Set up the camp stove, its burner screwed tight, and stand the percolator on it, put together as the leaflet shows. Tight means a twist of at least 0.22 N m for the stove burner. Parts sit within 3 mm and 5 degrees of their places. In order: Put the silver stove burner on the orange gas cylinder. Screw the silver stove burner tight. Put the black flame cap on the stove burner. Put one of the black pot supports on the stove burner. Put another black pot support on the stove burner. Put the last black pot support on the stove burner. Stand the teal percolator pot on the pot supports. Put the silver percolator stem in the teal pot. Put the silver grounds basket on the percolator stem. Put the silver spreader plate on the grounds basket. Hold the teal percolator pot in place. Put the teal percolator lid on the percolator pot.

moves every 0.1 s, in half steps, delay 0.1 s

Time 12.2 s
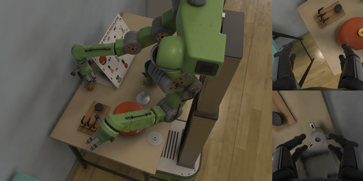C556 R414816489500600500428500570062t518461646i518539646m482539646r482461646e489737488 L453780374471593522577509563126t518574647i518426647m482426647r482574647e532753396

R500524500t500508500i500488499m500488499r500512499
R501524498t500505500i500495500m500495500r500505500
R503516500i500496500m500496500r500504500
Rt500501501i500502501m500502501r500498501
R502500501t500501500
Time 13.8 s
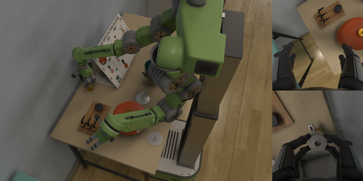C556 R413821489500600500428500570031t519476646i518523645m482525646r482475646e487736488 L453780374471593522577509563126t518574647i518426647m482426647r482574647e532753396

Rt499521492i500471488m500468486r500532486
Rt499520492i500472488m500469487r500531486
Ri500473489m500470487r500531487
Rt499519493r500530487
hold
R503496500
hold
hold
Ri500474490m500471488
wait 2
R503474500
R504452498499494502500
R505450494498480506500
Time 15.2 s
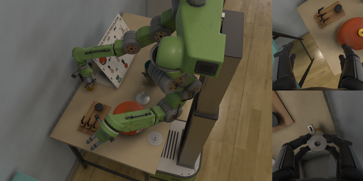C556 R413818489500600500428500569030t519477646i518523646m482525646r482475646e490737488 L452780374471593522577509563126t518574647i518426647m482426647r482574647e532753396

R510458487499464512500
R511462478499446517500
R512464474503430522500
R513466472506422525500
R515466471511420526500i501474490m501471488r501529488
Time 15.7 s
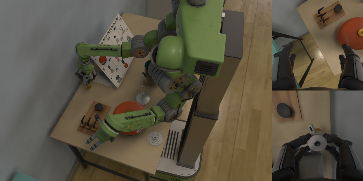C556 R415808484485599497405487529030t519477646i518523646m482525646r482475646e503746487 L453780374471593522577509563126t518574647i518426647m482426647r482574647e532753396

R513466470515420526500i501474490m501471488r501529488
R513468470517422528500i501474490m501471488r501529487
R513468470519424527500i501474490m501471488r501530487
R515466471524424528500
R515466471527424531500
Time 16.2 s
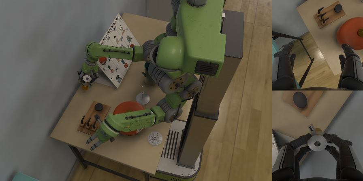C556 R417800476466594494413466464030t519477646i518523646m482525646r482475646e515752485 L453780374471593522577509563126t518574647i518426647m482426647r482574647e532753396

R515468471530426530500i501474490m501471488r501530487
R513468470534428531500i501474490m501471488r501530487
R512468471536432532500i501475490m501471488r501530487
R512470474535440529500i501475490m501471488r501530487
R511474478532450527500i501475490m501471488r501530487
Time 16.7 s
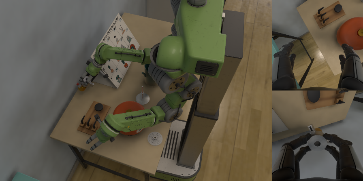C556 R420791468444582489474470408030t519477645i518523646m482525646r482475646e530757485 L453780374471593522577509563126t518574647i518426647m482426647r482574647e532753396

R509482484525464519500i501474490m501471488r501530487
R506488489516478512500i502474490m501471488r501530487
R504492495508488506500i502474490m502471488r502530487
Ri502475490m502471488r502530487e500508500 Le500498500
R503496500499500502500t498518493i502475490m502471488r502530487
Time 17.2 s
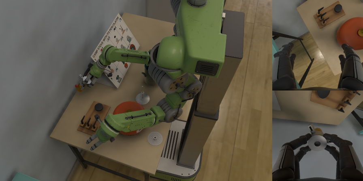C556 R421787464437577488500485401030t519477645i518523646m482525646r482475646e534759485 L453780374471593522577509563126t518574647i518426647m482426647r482574647e532753396

R503496500i502475490m502471488r502530487
Ri502475490m502471488r502530487
Rt499519493i502474490m502471488r502530487
Ri502474490m502470487r502530487
R502500501i502474490m502470487r502530487
Ri502474490m502470488r502530487
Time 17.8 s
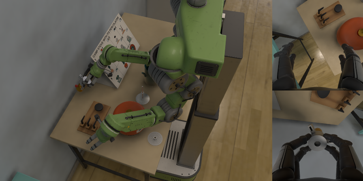C556 R421787464437576488500485401030t519476646i518523646m482525646r482475646e534759485 L453780374471593522577509563126t518574647i518426647m482426647r482574647e532753396

Ri502475490m502471488r502530487
Ri502475490m502471488r502530487
Ri502475490m502471488r502530487
Ri502475490m502471488r502530487
Ri502475490m502471488r502530487
Ri502475490m502471488r502530487
Ri502475490m502470488r502530487
Ri502475490m502470488r502530487
Ri502475490m502471487r502530487
Ri502475490m502471487r502530487
Ri502475490m502471488r502530487
Ri502475490m502470488r502530487
Ri502475490m502470487r502530486 B499500500
Ri502475490m502470487r502530486 B493501500
Ri502475490m502470487r502530486 B480502500
Ri502474490m502470487r502530487 B466503500
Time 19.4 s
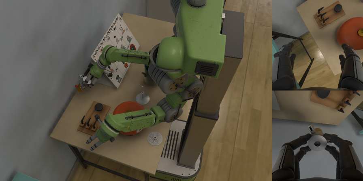C556 R422788464437577488500484401030t519476646i518523646m482525646r482475646e538759484 L454781374472593522577509563126t518574647i518426647m482426647r482574647e535753395

Ri502474490m502470487r502530487 B453505499
Ri502474490m502470487r502530487 B445506499
Ri502474490m502470487r502530486 B440506500
Ri503474490m502470487r502530486 B440506500
Ri503474490m502470487r502530486 B443506499
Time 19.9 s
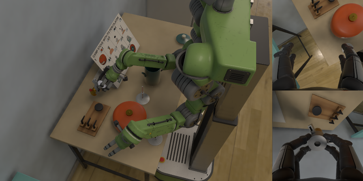C556 R449787454436576488500485401030t519476646i518523646m482525646r482475646e565759474 L481780364471593522577509563126t518574647i518426647m482426647r482574647e562753385

R495502504i503474490m503470487r502530486 B451505499
Ri503474490m503470487r503530486 B461503500
Ri503474490m503470487r503530486 B474502500
Ri503474490m503470487r503530486 B488501500
Ri503474490m503470487r503530486
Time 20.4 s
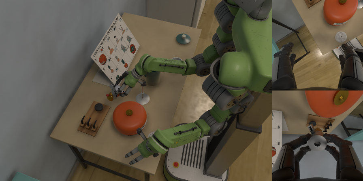C556 R470787447436576488500485401030t519476646i518523646m482525646r482475646e582759467 L501780357471593522577509563126t518574647i518426647m482426647r482574647e579753379

Ri503474490m503470487r503530486
Ri503474490m503470487r503530486
Ri503474490m503470487r503530486
Ri503474490m503470487r503530486
Ri503475490m503470487r503530486
